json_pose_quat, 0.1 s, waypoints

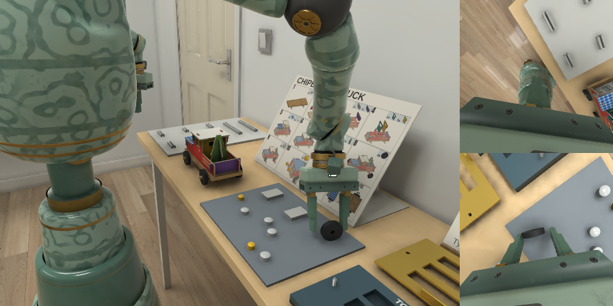R 275 -533 37, -24 -23 -94, -71 71 0, 54. L 333 191 145, 0 2 -100, 34 -94 -2, 0. Base. Camera -312 -755 450, 71 59 -39, 64 -77 0
{"right": {"position": [0.275, -0.533, 0.037], "rotation": [0.156, 0.376, -0.911, 0.062], "gripper": 0.054}, "left": {"position": [0.333, 0.191, 0.145], "rotation": [0.011, -0.985, -0.171, 0.000], "gripper": 0.000}, "base": [0.000, 0.000, 0.000]}

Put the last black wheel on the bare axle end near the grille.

{"right": {"position": [0.275, -0.534, 0.037], "rotation": [0.159, 0.376, -0.911, 0.063]}, "base": [0.000, 0.000, 0.001]}
